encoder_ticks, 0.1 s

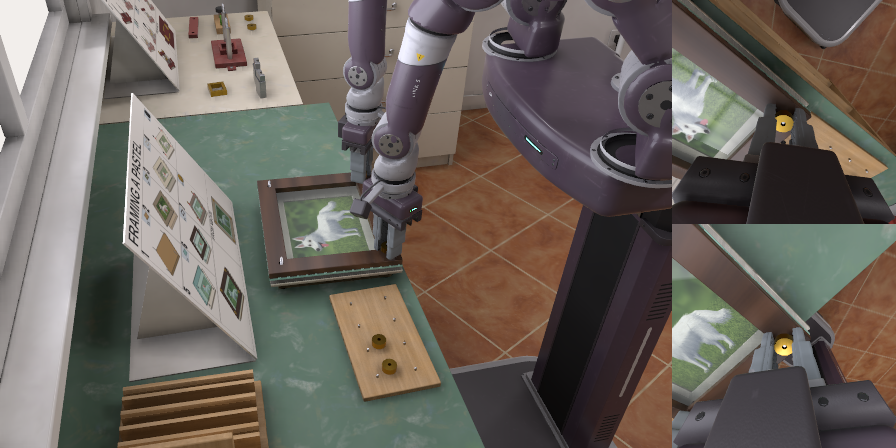R joints 9 29 52 99 28 0 -1, 332 -232 67, 0 0 -100, -59 -81 0, 22. L joints -34 32 53 83 2 12 -120, 343 -1 67, 0 -1 -100, -47 88 -1, 21. Torso joints 809. Base. Camera 620 822 792, -17 -77 -62, -98 21 1
2149,2378,2641,3171,2371,2049,2035,22,1666,2412,2647,2991,2066,2185,686,21,809,0,0,2048

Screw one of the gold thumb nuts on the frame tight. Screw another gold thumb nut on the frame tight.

2150,2384,2635,3171,2457,2049,2124,0,1669,2412,2647,2991,2057,2184,693,0,809,0,0,2048
